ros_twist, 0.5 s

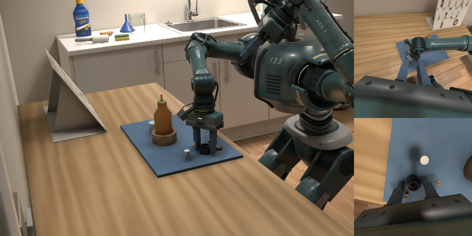R 433 162 26, 1 1 -100, 51 -86 -1, 47. L 334 238 329, 60 -35 -72, -49 -87 2, 23. Base. Camera 914 1302 613, -30 -88 -36, -94 35 -6

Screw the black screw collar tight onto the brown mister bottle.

right_twist: {linear: {x: 0.000, y: 0.000, z: -0.001}, angular: {x: 0.00, y: 0.00, z: 0.00}}
right_gripper: {position: 0.030}
left_twist: {linear: {x: 0.000, y: 0.000, z: 0.000}, angular: {x: 0.00, y: 0.00, z: 0.00}}
left_gripper: {position: 0.023}
cmd_vel: {linear: {x: 0.000, y: 0.000}, angular: {z: 0.000}}
